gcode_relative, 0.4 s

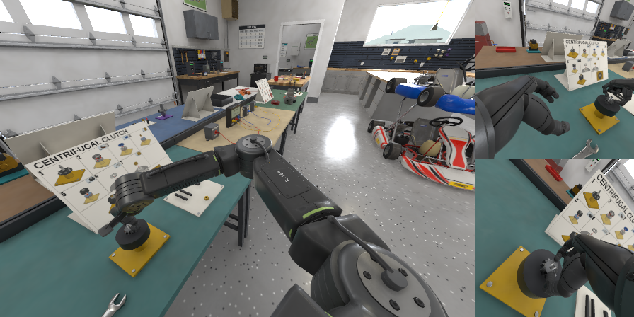R 550 -7 111, 0 0 -100, 93 38 0, 13, tips 14 21 91, 15 56 92, 5 38 54, -9 35 48, -18 35 44. L 432 231 202, 19 -72 -67, -97 -26 0, 46, tips 13 -10 105, 20 -68 105, 5 -69 106, -8 -33 55, -18 -33 50. Base. Camera 120 -57 544, 63 -56 -54, -66 -75 0

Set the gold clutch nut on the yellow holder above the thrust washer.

T1 G91 G1 X1.9 Y-16.6 Z38.5 A0.0 B0.0 C0.0 S23.9
T1 M100 (thumb) -1.2 -5.9 0.5
T1 M100 (index) -1.0 7.4 -0.5
T1 M100 (middle) 0.0 -0.2 5.5
T1 M100 (ring) 0.1 -0.1 2.7
T1 M100 (little) -0.3 0.0 2.6
T2 G91 G1 X0.0 Y0.0 Z0.0 A0.0 B0.0 C0.0 S45.8
